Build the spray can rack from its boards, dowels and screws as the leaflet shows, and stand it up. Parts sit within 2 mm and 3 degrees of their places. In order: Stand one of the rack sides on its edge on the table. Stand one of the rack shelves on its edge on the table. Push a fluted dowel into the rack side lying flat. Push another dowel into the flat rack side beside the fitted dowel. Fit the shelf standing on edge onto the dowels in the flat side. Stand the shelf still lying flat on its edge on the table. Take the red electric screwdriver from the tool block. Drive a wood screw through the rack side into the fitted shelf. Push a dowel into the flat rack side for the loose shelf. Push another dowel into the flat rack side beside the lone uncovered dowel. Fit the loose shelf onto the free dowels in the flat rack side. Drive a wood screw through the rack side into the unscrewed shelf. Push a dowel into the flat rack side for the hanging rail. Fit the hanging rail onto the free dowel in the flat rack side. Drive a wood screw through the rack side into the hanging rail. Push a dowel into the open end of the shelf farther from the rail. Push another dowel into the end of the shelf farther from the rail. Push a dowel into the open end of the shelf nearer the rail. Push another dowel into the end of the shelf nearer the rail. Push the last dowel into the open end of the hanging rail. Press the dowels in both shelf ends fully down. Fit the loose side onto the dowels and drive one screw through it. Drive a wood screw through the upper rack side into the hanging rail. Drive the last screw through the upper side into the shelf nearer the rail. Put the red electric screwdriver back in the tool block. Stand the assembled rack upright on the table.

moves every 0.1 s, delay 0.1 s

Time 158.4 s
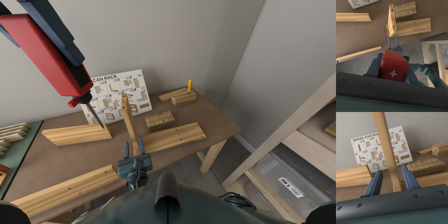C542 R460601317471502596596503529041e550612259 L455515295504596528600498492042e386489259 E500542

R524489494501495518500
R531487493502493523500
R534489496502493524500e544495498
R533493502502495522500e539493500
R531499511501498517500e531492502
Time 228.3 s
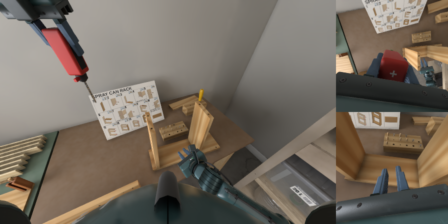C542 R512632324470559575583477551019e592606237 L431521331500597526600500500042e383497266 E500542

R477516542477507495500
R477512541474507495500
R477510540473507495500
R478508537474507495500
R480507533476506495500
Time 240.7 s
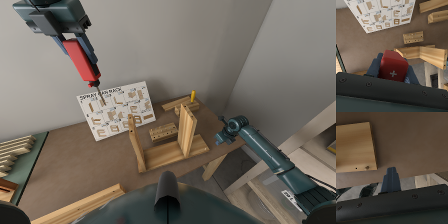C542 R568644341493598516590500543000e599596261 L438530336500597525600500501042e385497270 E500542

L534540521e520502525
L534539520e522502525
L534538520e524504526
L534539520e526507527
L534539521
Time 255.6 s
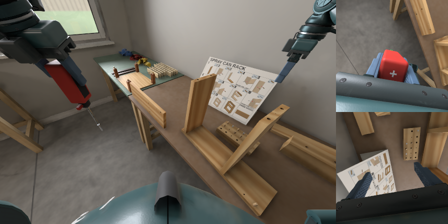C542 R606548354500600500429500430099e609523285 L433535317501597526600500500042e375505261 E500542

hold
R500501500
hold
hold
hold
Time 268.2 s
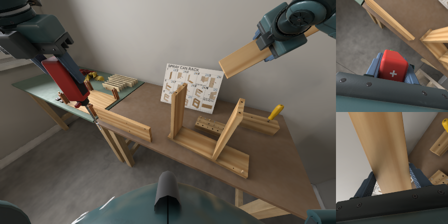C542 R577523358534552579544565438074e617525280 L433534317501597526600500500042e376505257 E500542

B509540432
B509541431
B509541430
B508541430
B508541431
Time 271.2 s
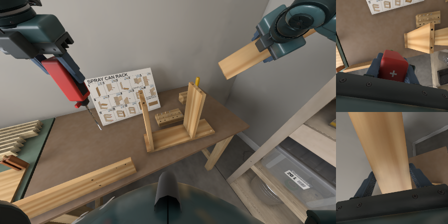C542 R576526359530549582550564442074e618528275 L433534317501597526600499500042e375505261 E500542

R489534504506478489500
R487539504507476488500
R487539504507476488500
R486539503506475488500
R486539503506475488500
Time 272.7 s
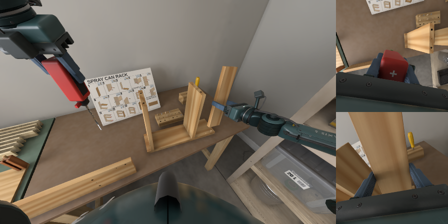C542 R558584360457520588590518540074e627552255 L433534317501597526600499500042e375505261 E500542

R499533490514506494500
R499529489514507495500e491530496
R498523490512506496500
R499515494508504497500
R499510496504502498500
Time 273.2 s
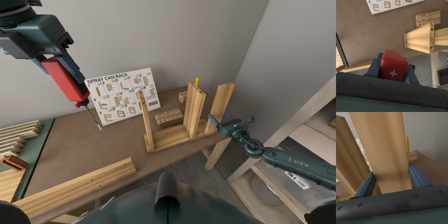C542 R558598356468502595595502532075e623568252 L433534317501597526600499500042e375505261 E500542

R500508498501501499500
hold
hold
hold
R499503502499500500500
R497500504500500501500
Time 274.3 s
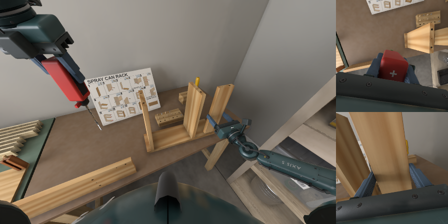C542 R556598356470498595595501530074e621572253 L433534317501597526600499500042e375505261 E500542

hold
R500504501
R500503501
R499502500
R498502499500499501500
R499502499
R500502498
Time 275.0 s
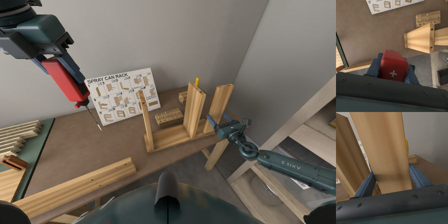C542 R556598356470497595595500530074e621572253 L433534317501597526600499500042e375505261 E500542

R501502500499500501500
R501502501
R500502502
R499502503
R497502502
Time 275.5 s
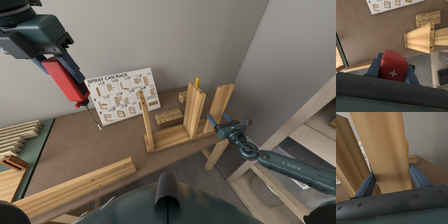C542 R557598356469497595595501531074e621572253 L433534317501597526600499500042e375505261 E500542

R497502500
R497502499
R498503498
R499503498
R500504499
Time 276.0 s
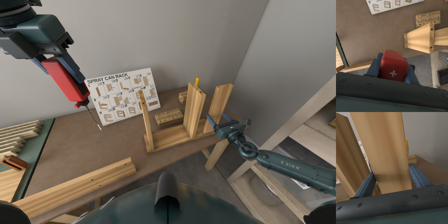C542 R556598356470497595595500530074e621572253 L433534317501597526600500500042e375505261 E500542

R501504500
hold
hold
hold
R500508499
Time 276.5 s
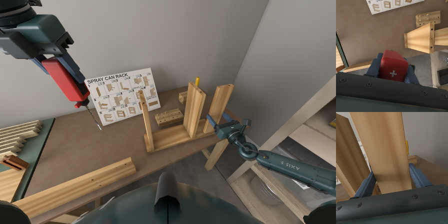C542 R556598356470497595595501530074e621572253 L433534317501597526600499500042e375505261 E500542

R500513499
R500517500
R500521500
R500525500
R501529499
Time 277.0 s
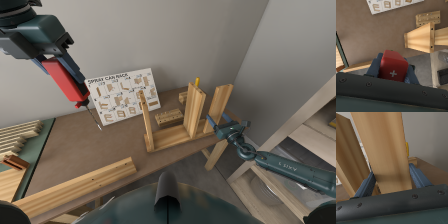C542 R556598357470493595595500530075e620574254 L433534317501596526600499500042e375505262 E500542

hold
hold
hold
hold
R500507499
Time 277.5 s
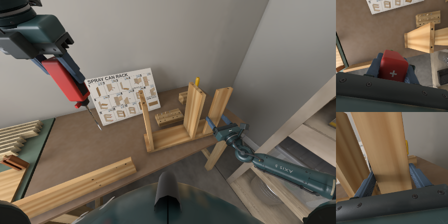C542 R556602357470493595595501530074e619576253 L433534317501596526600499500042e375505261 E500542

R499502499495499499523
R499501499
hold
hold
hold
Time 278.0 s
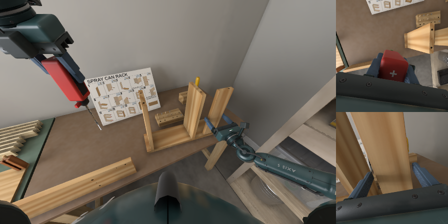C542 R556602356469497595595502531096e620574253 L433534317501597526600499500042e375505261 E500542

hold
R501500498
R504500489
R506500479500500500460
R507500467500500500460
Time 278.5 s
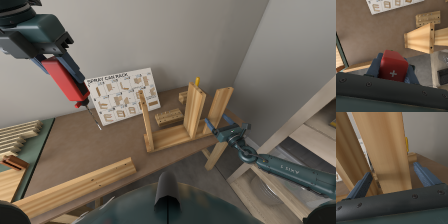C542 R557602353469498595595502531097e621573251 L433534317501597526600499500042e375505261 E500542

R503500461500500500460
R483498472499500500461e503496495
R461496489499499499500e491516509
R451495500e484527516
R455496502500500499500e481528516
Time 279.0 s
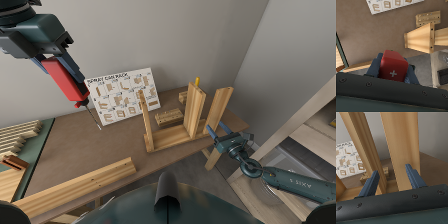C542 R549601341469499595595501531057e623570247 L433533317501597526600500500042e375505261 E500542

R463496501500500499500e483523515
R471497500
R481498500
R489499501
R495500500
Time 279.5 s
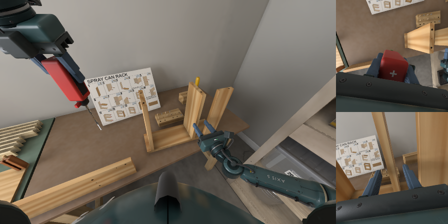C542 R533599341469500595595500531050e615582254 L433534317501597526600499500042e375505261 E500542

R498500500
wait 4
R501500500
hold
hold
hold
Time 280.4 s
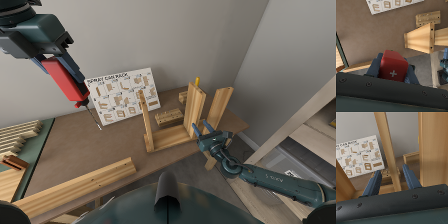C542 R532599341469499595595500531050e614582254 L433534317501597526600500500042e375505261 E500542

R499500505
R497499511
R495498520
R493497526
R491497530
R491497530500500501500e487503521
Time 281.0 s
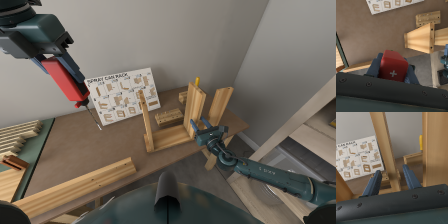C542 R531599349469499595595500531050e611584259 L433534317501597526600500500042e375505261 E500542

R492498526
R494499519
R497500510
hold
hold
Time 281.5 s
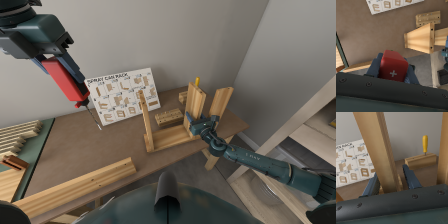C542 R527598360469499595595501531050e606586266 L433534317501597526600500500042e375505261 E500542

R500500500500500500460
R500500500500500500460
R500500500500500500460
R500500499500500500463
hold
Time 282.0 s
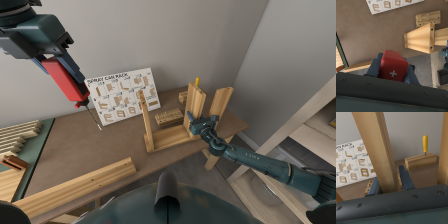C542 R527598361469499595595501531024e606586266 L433534317501597526600499500042e375505261 E500542

R501500500
hold
hold
R500485500501500496500
R498469499503500491500
R494450499506500483500
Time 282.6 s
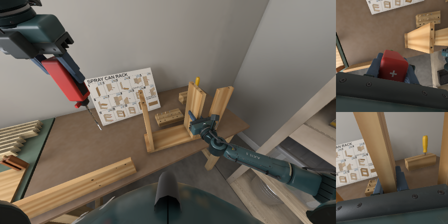C542 R527596360469501595595498531018e606586266 L433534317501597526600500500042e375505260 E500542

R491439498510499478500e508470521
R490438498511499475500e506468523
R491443498512499475500e503470521
R490451497511499476500e500474519
R490457497511499475500e498476517
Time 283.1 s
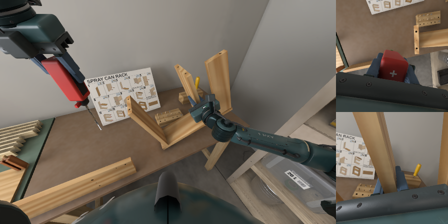C542 R523570359468502595583452529018e610571276 L433534317501597526600500500042e375505260 E500542

R489466497511499475500e496478516
R490474497512500475500e495482514
R490484497511500474500e495486512
R491491497510499474500e495488510
R491497497510499474500e495489509
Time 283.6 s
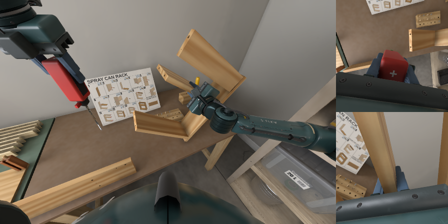C542 R518558357469501595549415517018e608560284 L433534317501597526600500500042e375505260 E500542

R491500496510499473500e493491509
R491503496510500472500e494492509
R490503496510499472500e492490510
R490503497511499472500e492490510
R491503497511499471500e492490509
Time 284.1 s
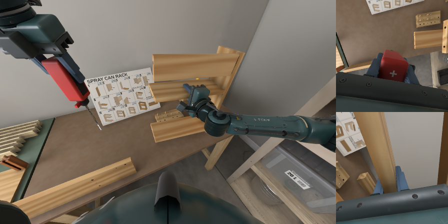C542 R512561355468501595498400500018e604554290 L433534317501597526600500500042e375505260 E500542

R491504496510500471500e491490510
R491503496510500471500e491489510
R490504496510499470500e488487511
R491504497511499469500e489488510
R491506496511499469500e488489510
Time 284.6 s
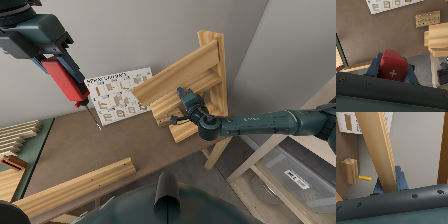C542 R508564354468501595455412486018e600550294 L433534317501597526600500500042e375505260 E500542

R491510496511499469500e486491510
R491516496511499469500e484495510
R491523496511500469500e482499511
R491531496510500470500e479501512
R491536496510500470500e477504512
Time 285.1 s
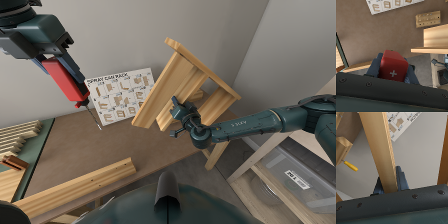C542 R503574352469501595418449474018e592547299 L433534317501597526600500500042e375505260 E500542

R492539497509499472500e477511509
R493540497508499473500e477512508
R494539497508499476500e476513507
R494535497508500479500
R496526498505500486500
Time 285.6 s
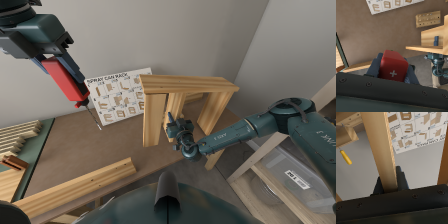C542 R499595351469500595405491469019e581553304 L433534317501597526600500500042e375505260 E500542

R499514498502500492500e496513498
R501504499e502508497
R501499499e500503499
Re498498501
hold
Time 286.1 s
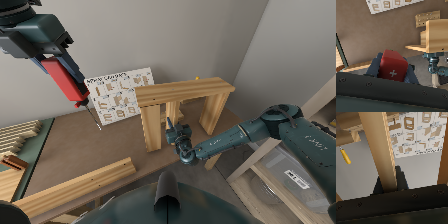C542 R499602351469501595405500469018e578559304 L433534317501597526600500500042e375505260 E500542

hold
L508492501
L518483504500501500500
L530473508500502501500
L538467510499502501500
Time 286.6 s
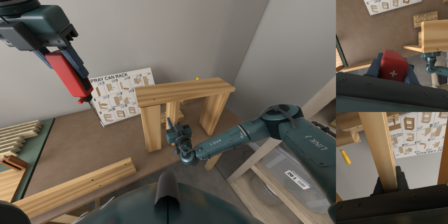C542 R499602351469502595405500469018e578559304 L438530318501597526600500499042e378502263 E500542

L542463511499502501500e539468520
L542462511e542470517
L542462511500502500500e544473515
L541463511500502500500e545477515
L541466512500503501500e547480514
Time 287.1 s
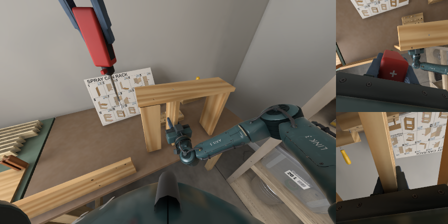C542 R499602351469501595405499469018e578559304 L459511325500597524600501495042e398487273 E500542

L541472512e548484513
L540485513500502500500e544491513
L536497514500501500500e538497513
L529504513500501500500e530500511
L523505510500501500500
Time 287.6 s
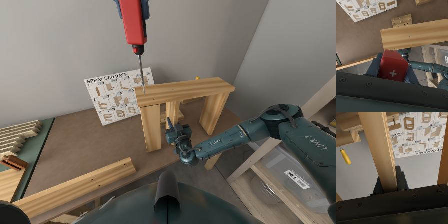C542 R499602351469502595405499469018e578559304 L479503332500597522600502492042e421480280 E500542

L515504506500501500500
L509503503
L504500501
hold
hold
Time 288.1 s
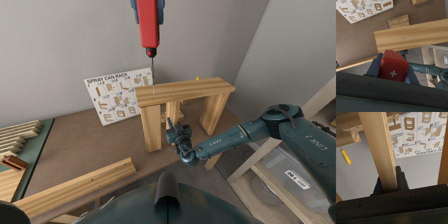C542 R499602351469502595405499469018e578558304 L486505335500597522600502491042e428481283 E500542

hold
hold
hold
L500498497
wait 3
L499503498
L498507497
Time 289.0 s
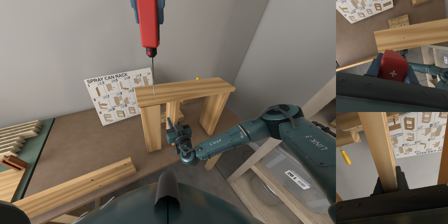C542 R499602351469502595405499469018e578558304 L486505335500597522600502491042e428481283 E500542

L498508497
L498507497
L500507498
L500507498
L500508498
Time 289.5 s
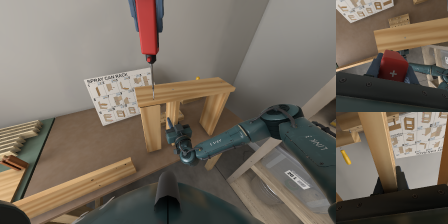C542 R499602351469502595405499469018e578558304 L485509334500597522600502491042e425482283 E500542

L499509498
L499506498
hold
hold
hold
